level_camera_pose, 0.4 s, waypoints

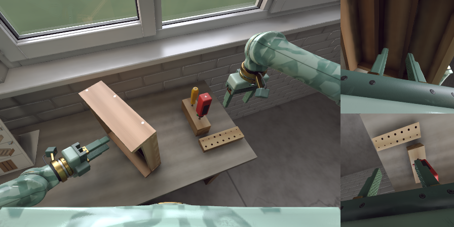R 238 441 363, 0 100 -1, -96 -1 -26, 70. L -227 506 225, 63 32 71, 30 -94 16, 38. Base. Head 0 55. Camera 703, 0 82 57, 100 0 0
R560610341500600499404499474070 L443627306563532571530406516038 B500500500 E500500

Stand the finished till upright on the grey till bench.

R560610341500600499404500474070 L449627319570500571500400500038
